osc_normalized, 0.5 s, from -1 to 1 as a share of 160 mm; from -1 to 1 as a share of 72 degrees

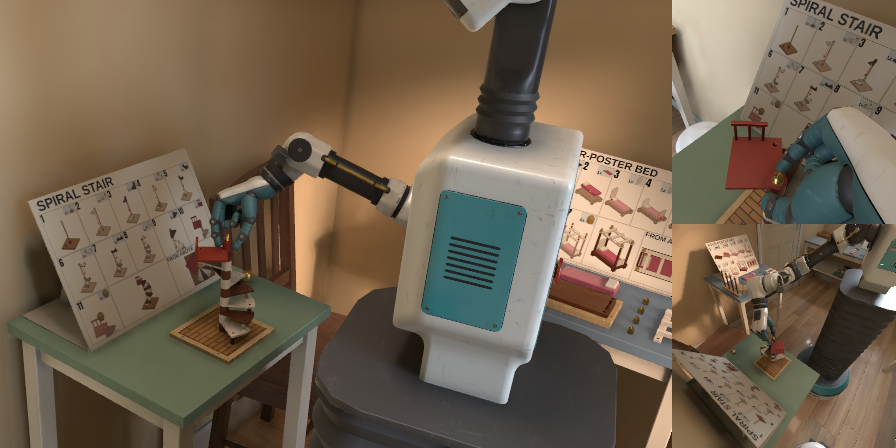R 483 -335 208, -6 48 -88, 99 13 0, 10, tips 16 29 125, 16 64 126, 7 44 67, -10 42 59, -22 41 54. Base. Camera -84 852 872, 26 -87 -42, -94 -33 10

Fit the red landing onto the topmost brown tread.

[0.010, -0.068, 0.089, 0.000, 0.000, 0.000, 0.76, 0.000, 0.000, 0.000, 0.000, 0.000, 0.000, 0.000, 0.000, 0.000, 0.000, 0.000, 0.000, 0.000, 0.000, 0.000, 0.000, 0.000, 0.000]
